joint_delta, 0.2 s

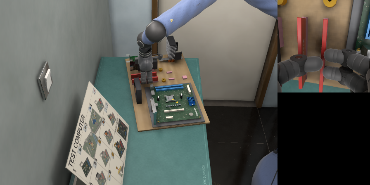R joints 122 6 -135 71 -70 37 44, 945 -106 843, 3 -16 -99, -22 96 -16, 0, tips 0 -13 159, 15 9 160, -15 9 159. Torso joints 425. Base. Camera 830 1218 1939, 8 -74 -67, -100 -9 -3

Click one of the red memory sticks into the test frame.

R501500500500499500499500t500510495i500493496m500494497 B500500500
